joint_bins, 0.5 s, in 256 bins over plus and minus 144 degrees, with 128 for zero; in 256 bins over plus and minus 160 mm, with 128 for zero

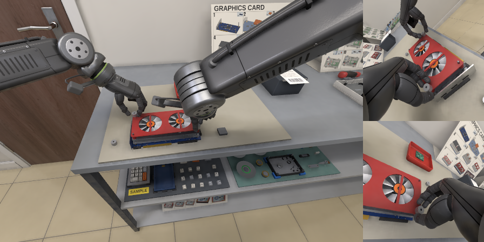R joints 146 20 -131 129 90 -66 120, 433 -95 67, -1 0 -100, 91 -42 -1, 18, tips 12 24 104, 20 53 105, 5 55 106, -8 33 50, -18 33 45. L joints 108 39 -103 91 130 -63 -48, 509 85 67, 0 2 -100, 3 100 2, 17, tips 13 -24 105, 21 -54 105, 4 -54 105, -8 -34 49, -18 -33 45. Torso joints 533. Base. Camera 135 -9 386, 70 -10 -71, -14 -99 0

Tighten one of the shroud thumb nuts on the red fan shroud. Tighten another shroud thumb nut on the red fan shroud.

117 149 135 125 137 145 59 72 129 128 128 128 128 128 128 128 128 128 128 129 128 128 130 146 122 110 144 92 136 211 70 127 128 128 127 128 128 129 128 128 128 129 130 128 128 128 128 128 128 128
